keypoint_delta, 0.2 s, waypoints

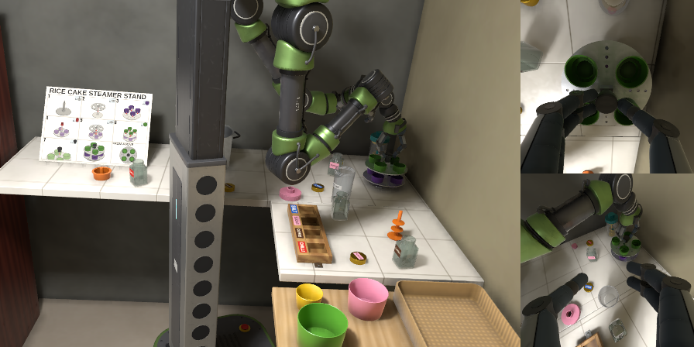R 364 462 1565, 30 64 71, 92 0 -39, 54, tips 0 -36 145, 12 35 147, -12 35 146. L 569 679 1787, 0 100 0, 100 0 -4, 27, tips 0 23 145, 12 -22 147, -12 -22 146. Base. Camera 1708, 3 41 91, 100 -8 0

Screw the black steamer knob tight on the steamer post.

R500500500496500501504500498t500500500i500500500m500500500 L500500500482500498517500504t500496500i500503499m500502499 B500500500
